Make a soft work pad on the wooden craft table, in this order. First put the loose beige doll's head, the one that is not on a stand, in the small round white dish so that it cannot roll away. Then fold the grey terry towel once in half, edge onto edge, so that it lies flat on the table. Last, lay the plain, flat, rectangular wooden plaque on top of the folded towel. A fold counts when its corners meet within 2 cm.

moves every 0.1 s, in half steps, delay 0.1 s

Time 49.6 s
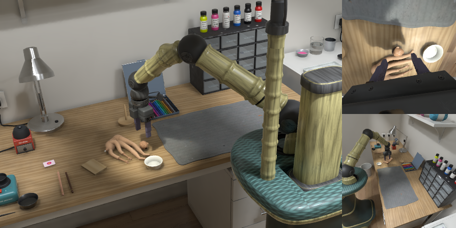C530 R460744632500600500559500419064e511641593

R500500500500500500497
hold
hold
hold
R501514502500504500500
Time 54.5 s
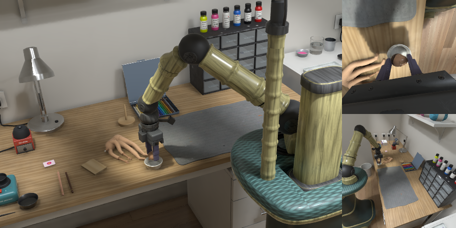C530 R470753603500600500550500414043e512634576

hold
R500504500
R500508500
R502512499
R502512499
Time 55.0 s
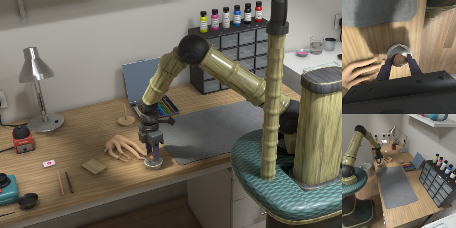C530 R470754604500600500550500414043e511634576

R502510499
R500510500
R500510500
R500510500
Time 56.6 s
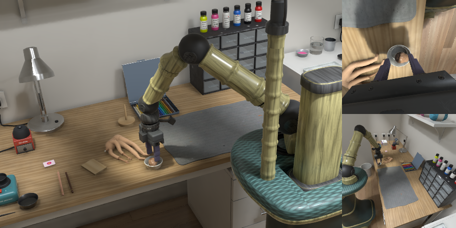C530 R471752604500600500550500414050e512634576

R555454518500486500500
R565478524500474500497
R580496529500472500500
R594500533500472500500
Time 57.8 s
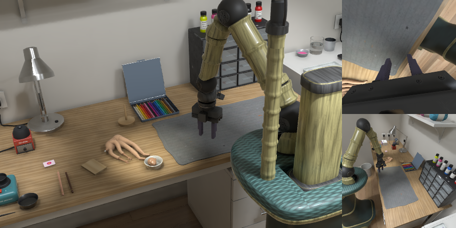C530 R527745622499600500587500451044e544613599

R599502534500474500500
R599502534500474500497
R599502534499474498500
R599502534499474498497
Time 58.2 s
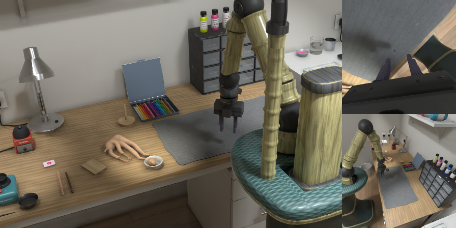C530 R549745629499600500595501469041e559612608

R601502533500474500500
R602502535502474499500
R600500536502474499500
R599500534500474500500
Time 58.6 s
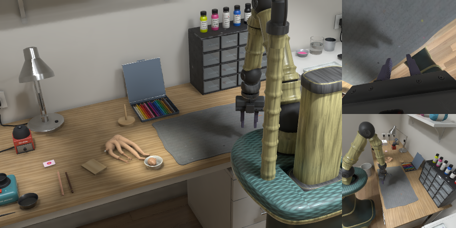C530 R571746637500600500599500489039e575611615

R599502534500474500500
R601502533502474499497
R599502534502474499500
R599502534500474500500
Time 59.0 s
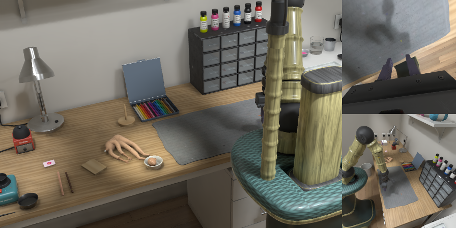C530 R592746644500600500600500508036e594613619

R599502534499474498500
R593502531501474497500e580518497
R575510525502476499500e569520499
R560520518500480500497
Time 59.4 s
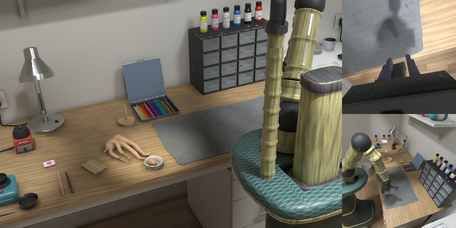C530 R613747651500600500596500528036e612616619

R544540511500488500500
R537556511
R524556509
R509544504
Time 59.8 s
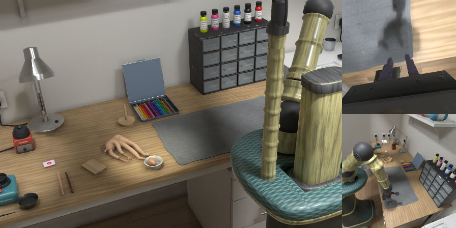C530 R622757654500600500594500535033e621624624

R502522499
hold
hold
hold
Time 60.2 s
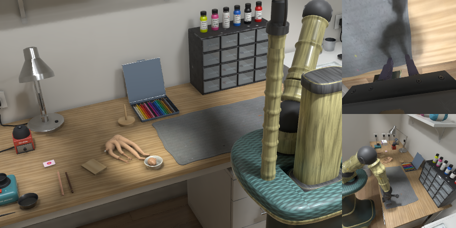C530 R623761653500600500594500534033e622628628

hold
hold
R493498504
R491498505
hold
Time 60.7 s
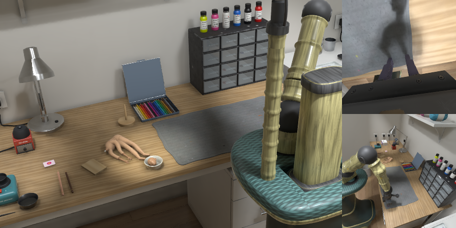C530 R622761654500600500594500535033e622628628

hold
hold
R498504497
R499506494
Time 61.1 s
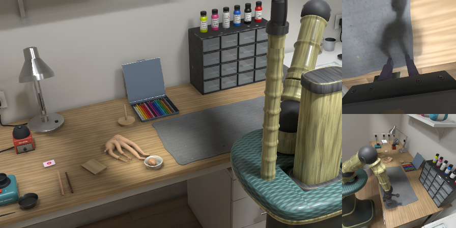C530 R622761654500600500594500535033e621628628

R499510494
R499510498
R500510500
R500510500
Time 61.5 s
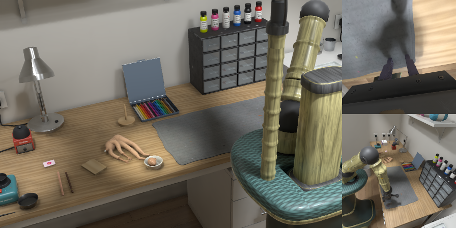C530 R621763654500600500594500535033e620629630

R500512500
R500500500
hold
hold
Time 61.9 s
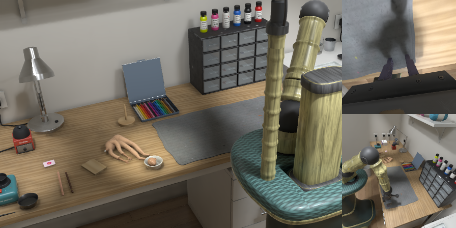C530 R621763654500600500594500535033e620630631

hold
hold
hold
R493500497500500500490
R487502494500500500490
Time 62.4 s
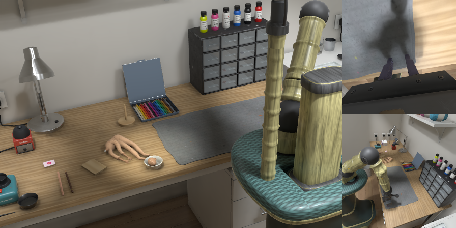C530 R621763654500600500594500535033e620630631

R483502491500500500490
R484500493500500500490
R488500495500500500490
R495502499500500500493
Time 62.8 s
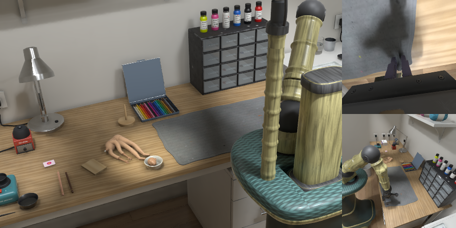C530 R618763652500600500594500535012e617629631

R499502498498500501494
hold
hold
hold
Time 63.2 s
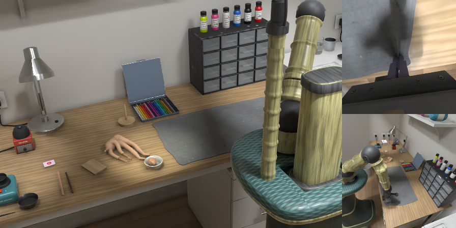C530 R618763652500600500594500535005e617629631

R496482498
R491458496
R483428494
R475408489
R465402484
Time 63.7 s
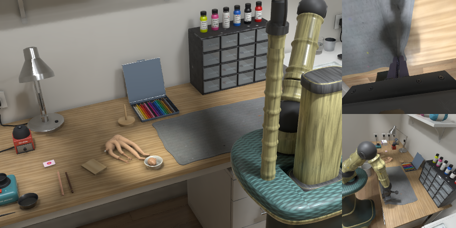C530 R616755652500600500594500535005e616623625

R455404483
R443410478500498500500
R436418475
R425426472
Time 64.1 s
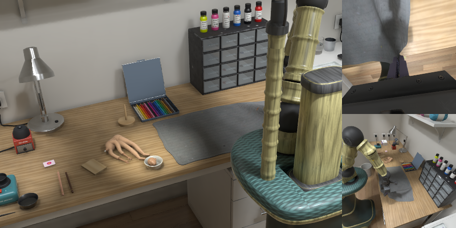C530 R606734648500600500594500535005e609609607

R419434469
R413444468
R410452465
R406462463
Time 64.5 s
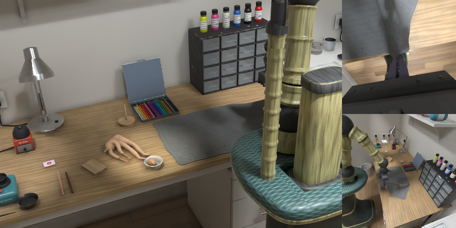C530 R589720641500600500594500535005e597600592

R403470462
R401480463
R400490464
R399500462
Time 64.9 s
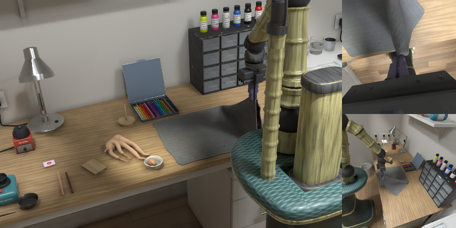C530 R568713634500600500594500535005e588598583

R399508462
R401516463
R401526463
R404538464e462522565
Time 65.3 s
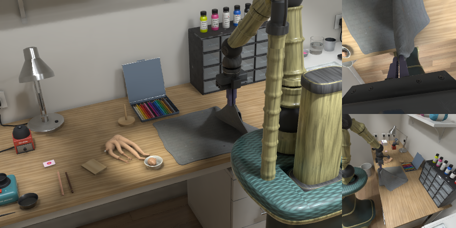C530 R546714626500600500594500535005e583599586

R408546466
R413556468
R419566469
R429574475
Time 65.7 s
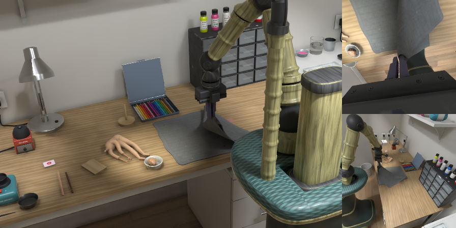C530 R526724618501600500594500535005e571604600

R440580477
R454578481
R466574485
R476572491
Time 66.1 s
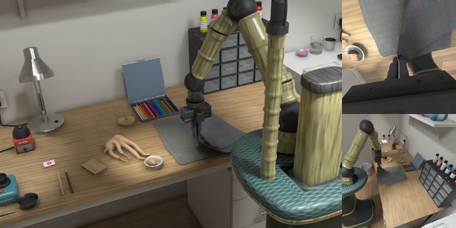C530 R512741613501600500594500535005e551615608

R482570492
R487558494
R491542496
R495522499
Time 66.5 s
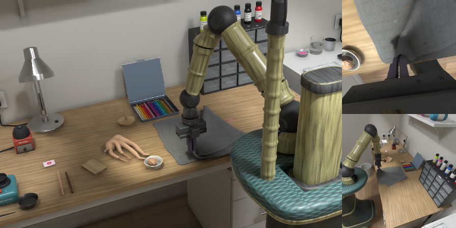C530 R508756612500600500594500535005e536624609

hold
hold
hold
hold
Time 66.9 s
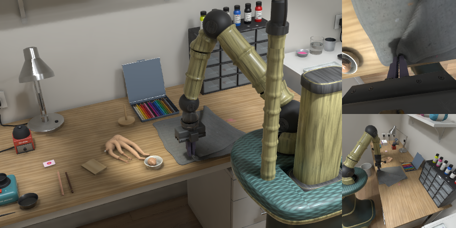C530 R507759611500600500594500535005e533627609

hold
R503500498
R505500497
hold
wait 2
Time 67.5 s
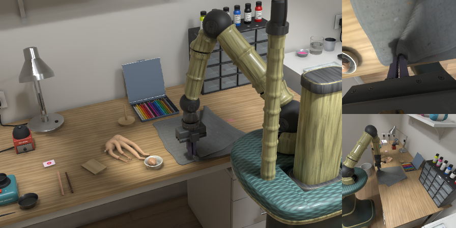C530 R508759611500600500594500535005e533626608

hold
R500500500500500500521
hold
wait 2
R500496500
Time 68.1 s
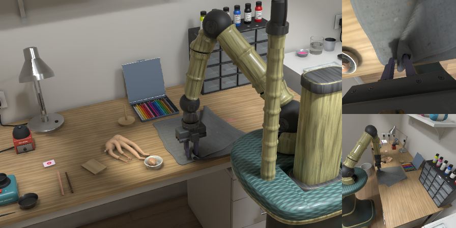C530 R508759611500600500594500535026e533626608

R503478501
R508458505500502500500
R522448517500506500500e563466516
R537450531500510500503e573466522
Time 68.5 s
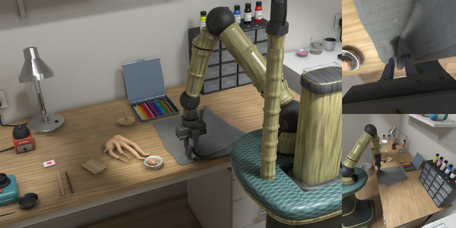C530 R508755611500600500594500535026e537623609

R552468544500520500500e562476519
R561488552500530500500e551486519
R571500560497534499500e548494525
R579504567500534500500e551496530
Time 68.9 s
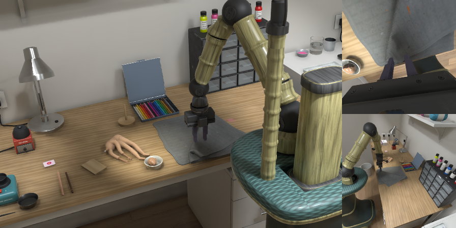C530 R519748620500600500598500521029e551618613

R585504568500534500500e554500533
R586504570500534500503e558502535
R582504572500534500500e560506534
R581506570500534500500e561508531
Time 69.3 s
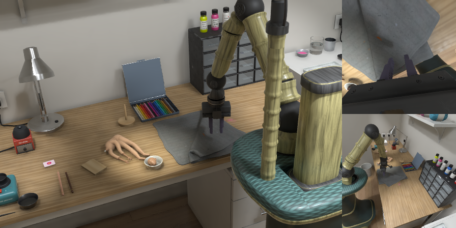C530 R537749635500600500600500495032e563617620

R579506567502534499500e559510528
R574508563502532499500e551512528
R559520549500524500500
R539534535500516500503
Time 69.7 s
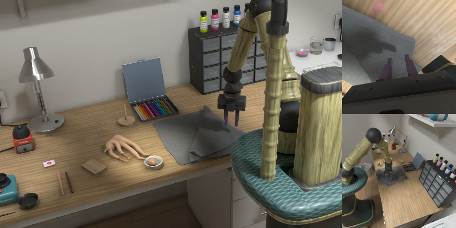C530 R554750649500600500595500470032e576620627

R521540520
R510538508
R503522501
R499508498
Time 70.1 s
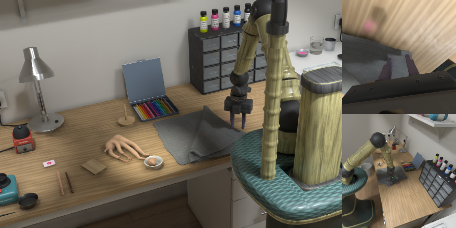C530 R560758654500600500593500463035e577626633

hold
hold
R500498500
hold
hold
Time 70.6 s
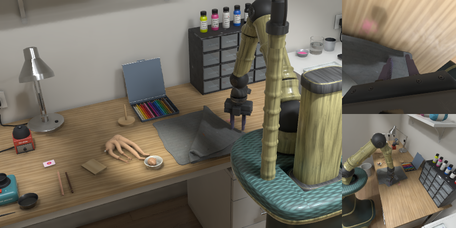C530 R560759654500600500593500463035e576626634

hold
R500502500
R500506500
R500510500
R500512500
R500512500
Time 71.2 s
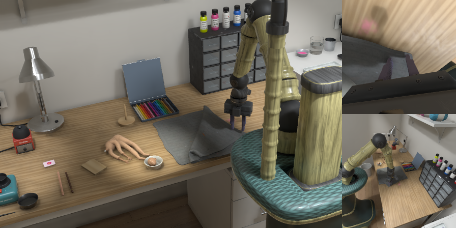C530 R560760654500600500593500464035e575627635

R499510498
R499510498
R500512500
R500512500
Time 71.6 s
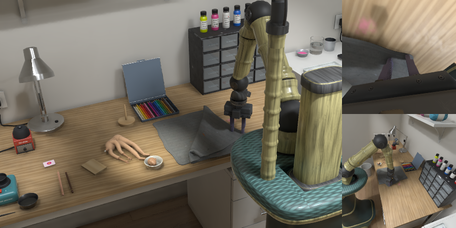C530 R560763654500600500593500463035e573629636

R500500500500500500497
R500500500499500498509
hold
R502500499500500500500
